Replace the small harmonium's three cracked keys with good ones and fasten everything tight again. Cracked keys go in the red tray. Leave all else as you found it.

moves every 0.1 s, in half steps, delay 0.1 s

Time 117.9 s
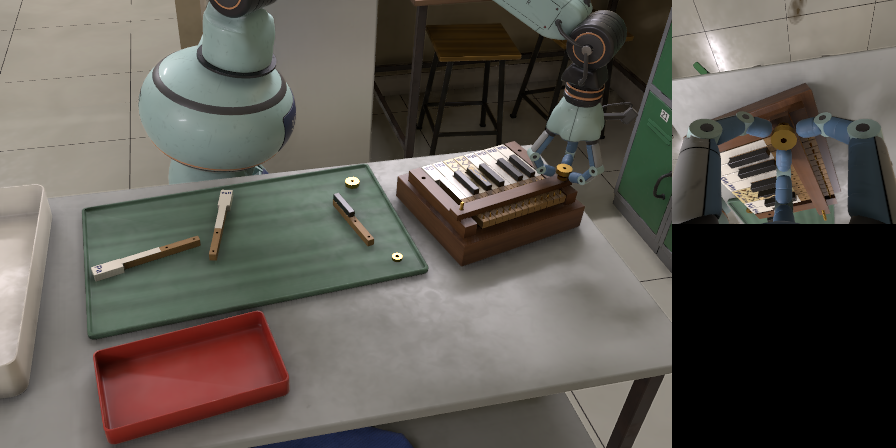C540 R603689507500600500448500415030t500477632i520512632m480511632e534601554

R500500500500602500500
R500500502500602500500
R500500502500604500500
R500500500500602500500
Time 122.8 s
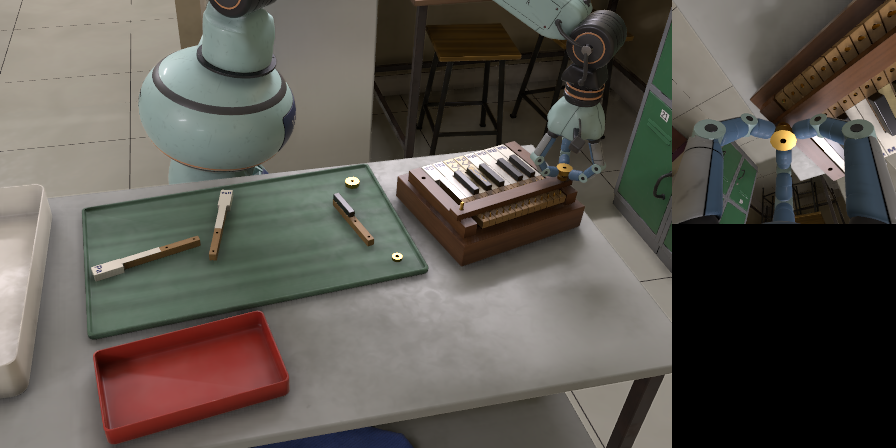C540 R603689507500600500429500571022t500481632i516509632m484509632e534601554

R500500500500508500500t500498500i502501500m498501500
R500500500500518500500t500496500i503502500m497502500
R500500500500550500500
R500500500500584500500t500498500
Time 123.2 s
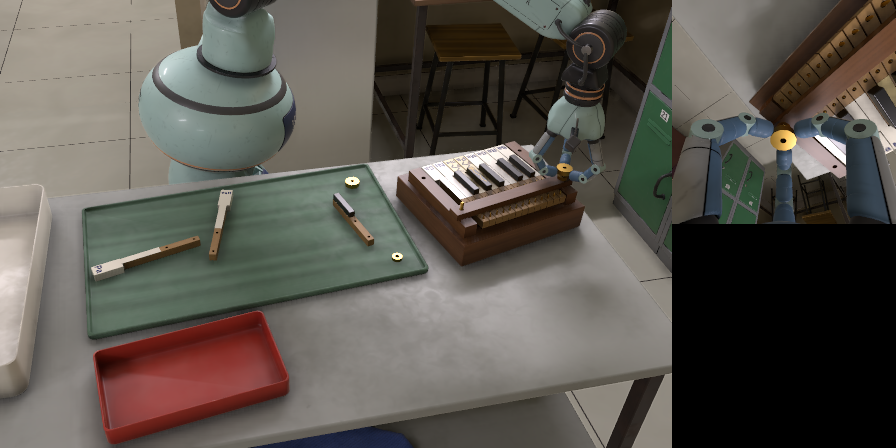C540 R603689507500600500439500579027t500478633i519511632m482511632e534601554

R500500500500600500500
R500500500500602500500i501500500m499500500
R500500500500600500500
R500500500502600500500
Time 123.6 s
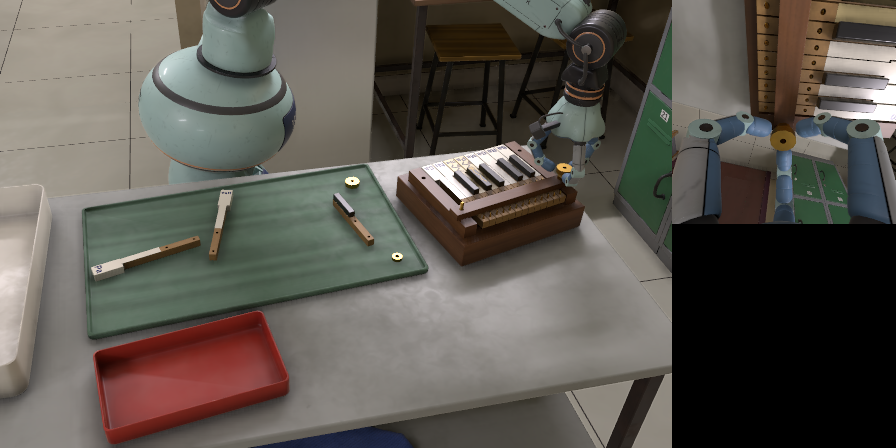C540 R603689507500600500509500600030t500476633i520511633m480511632e534601554

R502500500502600500500
R500500500500604500500
R500500500500602500500
R500500500500604500500
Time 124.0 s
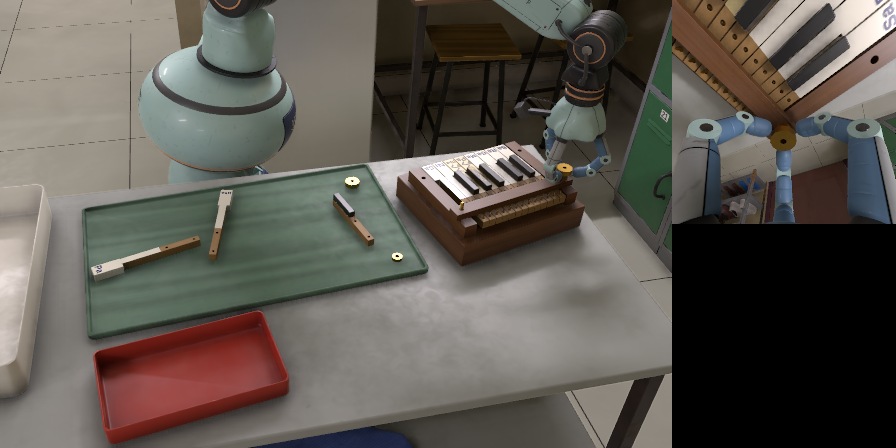C540 R604689507500600500582500557030t500476633i520511633m480511633e534601554

R500500498500602500500
R500500498500602500500
R500500500500602500500
R500500500500602500500
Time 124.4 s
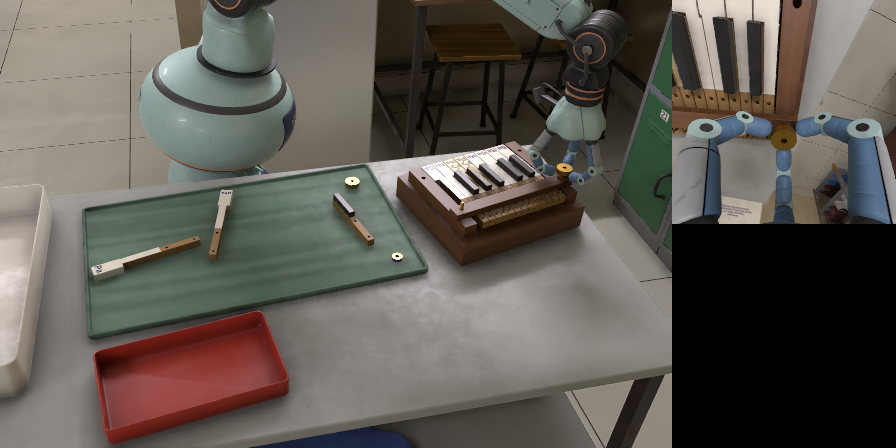C540 R604689507500600500600500492030t500476633i520511633m480511633e534602554

R500500500500602500500
R500500500500602500500
R500500500500602498500
R500500500500602498500
